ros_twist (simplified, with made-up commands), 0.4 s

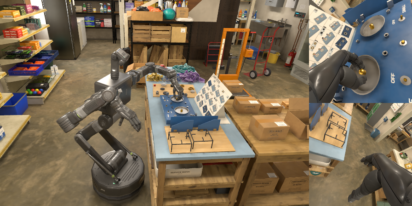R 391 -401 243, 0 0 -100, 99 17 0, 96, tips 15 -12 123, 21 106 124, 4 106 125, -13 107 122, -28 104 102. L 422 362 70, -1 1 -100, -92 39 1, 20, tips 15 -30 124, 24 -64 125, 6 -65 125, -10 -39 62, -22 -39 57. Base. Camera 919 -1264 962, -35 80 -49, 91 42 3

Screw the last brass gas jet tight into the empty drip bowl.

right_twist: {linear: {x: -0.001, y: -0.001, z: 0.000}, angular: {x: 0.00, y: 0.00, z: 0.00}}
right_gripper: {position: 0.096}
right_thumb: {thumb_x: 0.000, thumb_y: 0.000, thumb_z: 0.000}
right_index: {index_x: 0.000, index_y: 0.000, index_z: 0.000}
right_middle: {middle_x: 0.000, middle_y: 0.000, middle_z: 0.000}
right_ring: {ring_x: 0.000, ring_y: 0.000, ring_z: 0.000}
right_little: {little_x: 0.000, little_y: 0.000, little_z: 0.000}
left_twist: {linear: {x: 0.001, y: -0.004, z: 0.001}, angular: {x: 0.00, y: 0.00, z: 1.81}}
left_gripper: {position: 0.018}
left_thumb: {thumb_x: -0.001, thumb_y: -0.004, thumb_z: 0.001}
left_index: {index_x: 0.000, index_y: -0.003, index_z: 0.003}
left_middle: {middle_x: 0.000, middle_y: -0.001, middle_z: 0.003}
left_ring: {ring_x: 0.000, ring_y: 0.000, ring_z: 0.010}
left_little: {little_x: -0.002, little_y: 0.001, little_z: 0.005}
cmd_vel: {linear: {x: 0.000, y: 0.000}, angular: {z: 0.000}}
